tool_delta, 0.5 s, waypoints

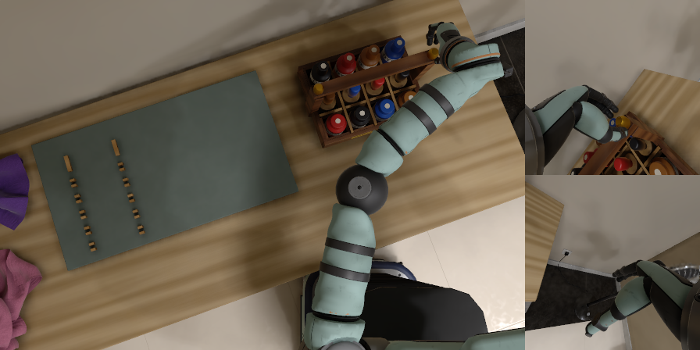R 763 926 93, 0 100 0, 31 0 95, 81, tips 13 -10 103, 18 89 104, 3 90 105. L 367 980 384, 0 100 0, 14 0 -99, 28, tips 12 -19 105, 17 -60 105, 3 -59 105. Base. Camera 1978, 0 99 12, 100 0 0

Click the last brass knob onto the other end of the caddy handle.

R500500500 L500500514500500500499t500500500i500501500m500500500 B500500500
